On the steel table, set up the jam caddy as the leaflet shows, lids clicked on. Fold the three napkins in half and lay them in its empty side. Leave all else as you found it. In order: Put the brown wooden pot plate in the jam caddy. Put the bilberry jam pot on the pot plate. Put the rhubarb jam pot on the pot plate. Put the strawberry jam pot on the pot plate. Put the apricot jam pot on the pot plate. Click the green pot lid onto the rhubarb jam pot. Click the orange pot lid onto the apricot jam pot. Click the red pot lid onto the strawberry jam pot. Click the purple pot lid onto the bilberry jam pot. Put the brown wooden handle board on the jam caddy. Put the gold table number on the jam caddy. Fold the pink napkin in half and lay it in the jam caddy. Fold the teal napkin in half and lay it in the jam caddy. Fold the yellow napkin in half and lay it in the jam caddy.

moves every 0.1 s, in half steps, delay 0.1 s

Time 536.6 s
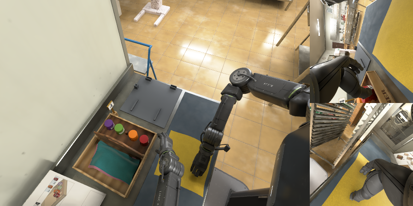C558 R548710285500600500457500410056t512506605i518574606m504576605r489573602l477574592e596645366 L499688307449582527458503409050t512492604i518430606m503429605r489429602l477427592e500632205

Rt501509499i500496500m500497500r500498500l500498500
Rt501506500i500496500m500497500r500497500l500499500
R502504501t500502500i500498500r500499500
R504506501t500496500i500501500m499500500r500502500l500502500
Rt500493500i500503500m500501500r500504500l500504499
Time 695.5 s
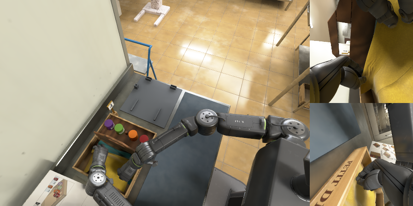C558 R456707279456588519452495412000t512540603i519544606m503541605r490538603l477539592e552663325 L423701303445574539463520409000t514463602i517452605m504452604r490457602l476455592e498668223

R529452506503500503500e505468535
R536444506e507462540
R543440504r500504500l500503500 L506498502
R550444500502500501500t501505498i499495498m500498499l500504500 L507498504
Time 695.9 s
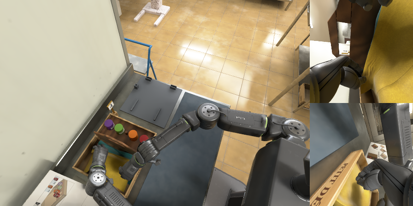C558 R460700280455587521452496412000t512540603i519544606m503541605r490538603l477539592e553658330 L423701303445574539463520409000t514463602i517452605m504452604r490457602l476455592e498668223

R554448495502500501500t500499500i499498499m500499500 L507498506501500498500
R556450493m500499500 L508498507
R559452492501500502500m500499500 L508498507
R559452492 L508500507502500499500
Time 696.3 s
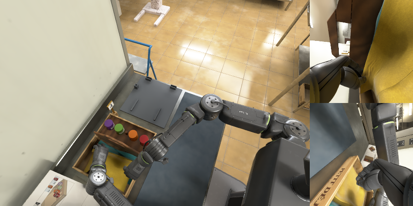C558 R469690279454586522452497412000t512537604i518544605m503541605r490542603l477543592e557651339 L424701304445574539463521409000t514463602i517452605m504452604r490457602l476455592e498668223

R559452490 L508500507
R559452490e519466528 L508498507502500499500
R560452492501500502500 L508498507
R561456497 L507498506501500498500
